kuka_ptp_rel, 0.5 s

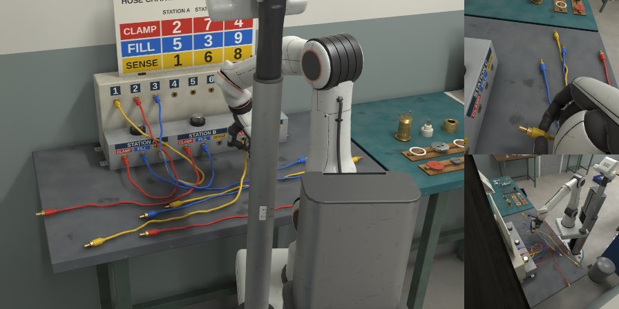R joints -28 -1 121 -45 67 125, 521 153 70, 34 34 -88, -3 -93 -37, 0, tips 24 52 154, 27 82 156, 9 64 89, -14 61 79, -31 60 72. Torso joints 451. Base. Camera -1028 272 926, 87 -5 -49, -5 -100 2

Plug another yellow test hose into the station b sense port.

PTP_REL {A1 3.76, A2 5.13, A3 -0.46, A4 11.36, A5 -16.05, A6 -14.84}
